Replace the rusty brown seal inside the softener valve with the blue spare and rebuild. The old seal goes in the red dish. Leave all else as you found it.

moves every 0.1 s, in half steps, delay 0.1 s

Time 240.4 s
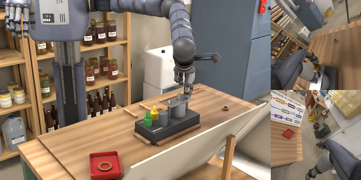C522 R415551500500600501503501400096t515488623i521606624m504606625r487607622l472604602e334510534 L549612515500600500480500402027t515474624i524432626m507432626r490460565l478461560e537544565

Re501500502 L500500500500482500500e485452479
L503496500499488498500
hold
L501500502
hold
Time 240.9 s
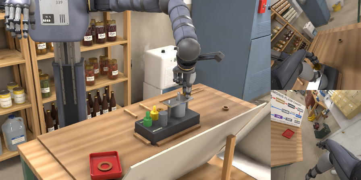C522 R415551500500600501503501400096t515488623i521606624m504606625r487607622l472604602e334510534 L548612515500600500491500400027t515474624i524432626m507432626r490460565l478461560e535538563

Lt500495500i500506500m500506500
L499500498500504500500
L499500498500508500500t500498500i500507500m500506500
L500498500500512500500i499503499m500502499
L500500500498524501500t500492498i499505499m499505498l501500499e503486507
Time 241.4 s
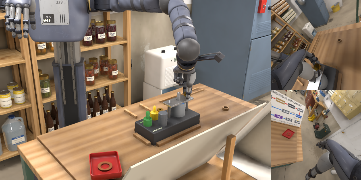C522 R415551500500600501503501400096t515488623i521606624m504606625r487607622l472604602e334510534 L549612516500600500487500401020t516472625i524437626m507436626r490460565l478461560e535537563

L500500500500558500500t500484495i498507497m499508496r500500497l501500497
L500500500500590500500t501480494i498510497m499510496
L498500501500604500500r500500497l501500497
L500498503500606500500i499510497r500500497l501500497
L498500501500604500500t500481494e538508572
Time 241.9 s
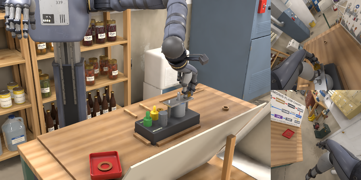C522 R415551500500600501503501400096t515488623i521606624m504606625r487607622l472604602e334510534 L549612515500600500427500432017t516470624i523438626m506438625r491460562l479461556e541533573

L498500501500604500500r500500497l500500498
L498500501500606500500r499500497l500500498e537528591
L501500502500606500500
L501500502498606501500
L501500502498604501500t499481494r500499498l500499499
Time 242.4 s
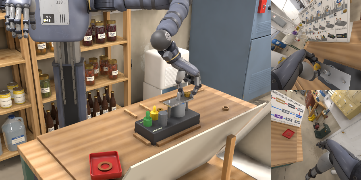C522 R415551500500600501504501400096t515488623i521606624m504606625r487607622l472604602e334510534 L549612515500600501403500523017t516470624i524438626m506438625r490460558l479461553e550539597

L501500502498604501500
L503500503498602501500
L503500503498592501500r500498499l500499499
L503500503498580501500
L503500503498572501500
